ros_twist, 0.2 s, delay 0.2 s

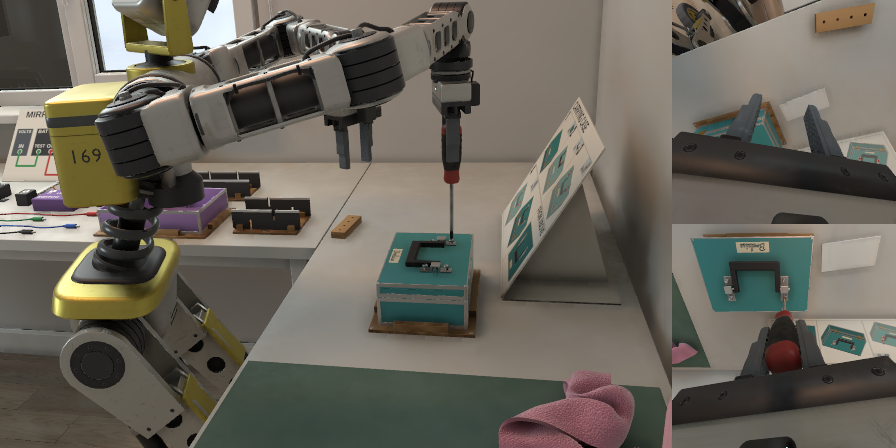R 492 30 247, -1 -1 -100, 3 100 -1, 29. L 341 201 201, 0 0 -100, 71 71 0, 52. Base. Camera 281 -1114 552, 1 94 -34, 100 -3 -6

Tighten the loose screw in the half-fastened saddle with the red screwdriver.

right_twist: {linear: {x: -0.001, y: -0.002, z: -0.002}, angular: {x: 0.00, y: 0.00, z: -1.98}}
right_gripper: {position: 0.000}
left_twist: {linear: {x: 0.000, y: 0.000, z: 0.000}, angular: {x: 0.00, y: 0.00, z: 0.00}}
left_gripper: {position: 0.052}
cmd_vel: {linear: {x: 0.000, y: 0.000}, angular: {z: 0.00}}
